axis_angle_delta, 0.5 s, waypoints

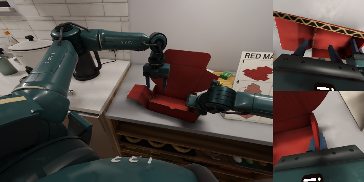R 512 -38 904, 58 10 -81, 18 -98 0, 9. L 463 155 977, 2 -12 -99, 17 -98 12, 68. Base. Head 32 40. Camera 100 45 1262, 65 41 -64, 53 -85 0

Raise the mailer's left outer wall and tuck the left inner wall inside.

right position: 0.0 0.1 -0.6; rotation: 0.55 -0.75 -0.38 1.1; gripper: 0.4
left position: 0.2 -1.1 -3.0; rotation: 0.99 0.12 0.05 5.8; gripper: 4.4
base: 0.0 0.0 0.0
